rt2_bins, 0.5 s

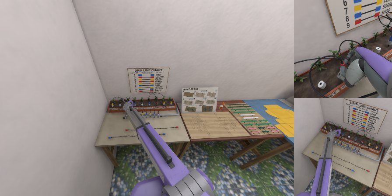R 893 195 113, 58 48 -66, 58 -81 -8, 0, tips 19 40 103, 18 63 104, 7 32 70, -8 29 64, -17 31 56. Base. Camera 39 153 893, 74 -17 -65, -23 -97 0

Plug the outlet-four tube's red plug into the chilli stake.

0 127 128 122 128 128 128 254 128 130 127 128 126 126 128 128 128 128 128 128 128 128 128 128 128 128
